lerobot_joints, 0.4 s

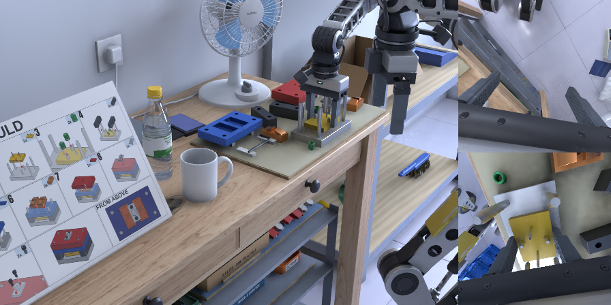R joints 96 68 -111 123 -97 76 6, 352 -272 49, -1 0 -100, 76 -65 -1, 58. L joints -24 131 46 119 129 -84 52, 339 219 282, 0 0 -100, 0 100 0, 110. Torso joints 333. Base. Camera 668 1279 754, -5 -89 -46, -100 5 0
{"right_j1.pos": 95.7, "right_j2.pos": 67.8, "right_j3.pos": -111.2, "right_j4.pos": 122.9, "right_j5.pos": -96.6, "right_j6.pos": 75.7, "right_j7.pos": 6.2, "right_grip.pos": 53, "left_j1.pos": -24.4, "left_j2.pos": 131.4, "left_j3.pos": 46.3, "left_j4.pos": 118.9, "left_j5.pos": 129.1, "left_j6.pos": -83.7, "left_j7.pos": 51.8, "left_grip.pos": 100, "t1.pos": 332.9, "forward.pos": 0.0, "left.pos": 0.0, "turn_left.pos": 0.0}

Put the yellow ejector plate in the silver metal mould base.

{"right_j1.pos": 95.1, "right_j2.pos": 67.6, "right_j3.pos": -111.4, "right_j4.pos": 122.8, "right_j5.pos": -97.2, "right_j6.pos": 75.2, "right_j7.pos": 6.4, "right_grip.pos": 43, "left_j1.pos": -24.4, "left_j2.pos": 131.4, "left_j3.pos": 46.3, "left_j4.pos": 118.9, "left_j5.pos": 129.1, "left_j6.pos": -83.7, "left_j7.pos": 51.8, "left_grip.pos": 100, "t1.pos": 332.9, "forward.pos": -0.1, "left.pos": 0.1, "turn_left.pos": 0.0}
